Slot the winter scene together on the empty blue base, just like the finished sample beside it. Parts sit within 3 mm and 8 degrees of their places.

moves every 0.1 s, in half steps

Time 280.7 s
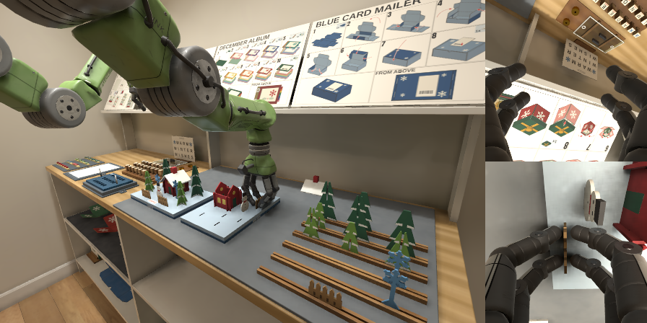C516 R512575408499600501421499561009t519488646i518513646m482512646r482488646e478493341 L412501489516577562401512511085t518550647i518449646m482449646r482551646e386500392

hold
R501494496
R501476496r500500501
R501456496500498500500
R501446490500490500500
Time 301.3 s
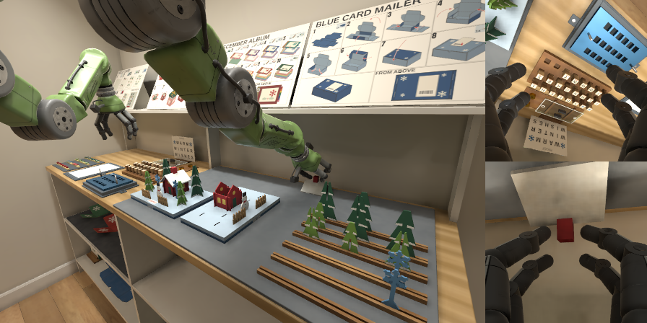C516 R566569444556564553431500573030t519477646i518523646m482523646r482477647e493500350 L381528467500598521401498511085t518550647i518449646m482449646r482551646e382506388

Rt500507500i500493500m500493500r500508500
Rt500511500i500489500m500489500r500511500
Rt500502499i500497499m500496499r500504498
Rt500513495i500481493m500481493r500520492
Rt500499501i500501501m500497501r500503501
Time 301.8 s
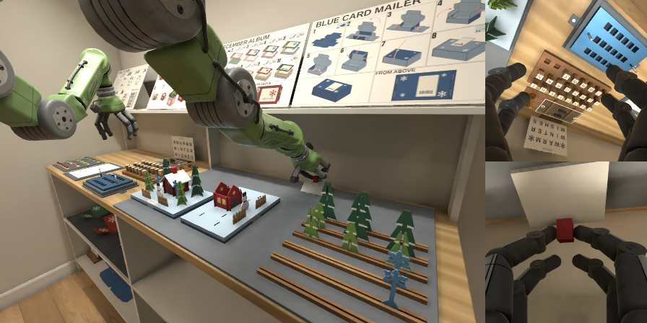C516 R566569444556564553431500573013t519485645i518514645m482512644r482489644e493500350 L381528467500598521401498511085t518550647i518449646m482449646r482551646e382506388

Rt500507498i500489496m500491497r500509497
Rt500520490i500472484m500478487r500521487
Rt500530481i500459471m500465473r500535473
Rt500528483i500461474m500469477r500531477
R499494496t500530482i500459472m500467476r500533476
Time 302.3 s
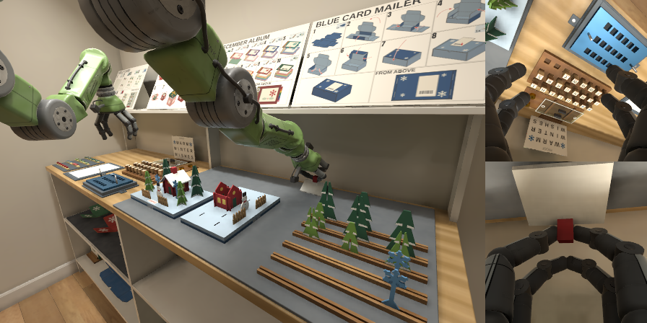C516 R566569444556564553431500573009t519488645i518513645m482505642r482496642e493500350 L381528467500598521401498511085t518550647i518449646m482449646r482551646e382506388

R496472496
R487448490
R459438476
R431440459
R415446449
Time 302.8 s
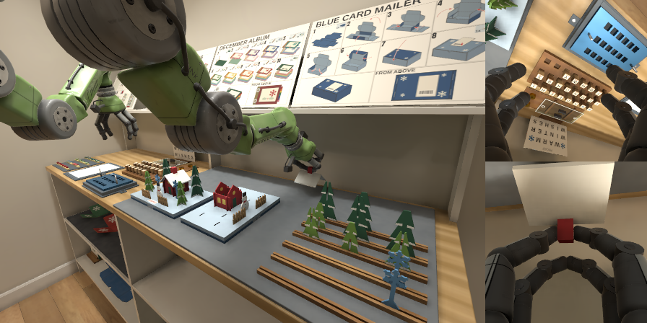C516 R558557440555564553431500572009t519488645i518513645m482505642r482496642e484510340 L382528467500598521401498511085t518550647i518449646m482449646r482551646e382506388

R409452446
R408458448
R407462449500500500500
R402466454
R400472456
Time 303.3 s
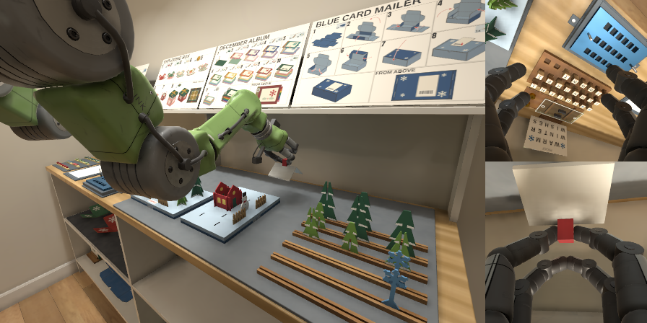C516 R536547427555564553431500572009t519488645i518513645m482505642r482496642e470519323 L381528467500598521401498511085t518550647i518449646m482449646r482551646e382506388

R395480461
R391488465500498500500
R390494472
R388500473
R390506475
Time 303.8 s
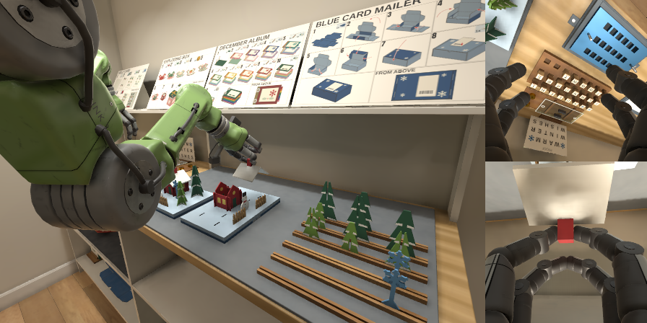C516 R507542418555564554430500572009t519488645i518513645m482505642r482496642e461522310 L381528467500598521401498511085t518550647i518449646m482449646r482551646e382506388

R397516476
R426530483
R459542490
R483534494
R496516496
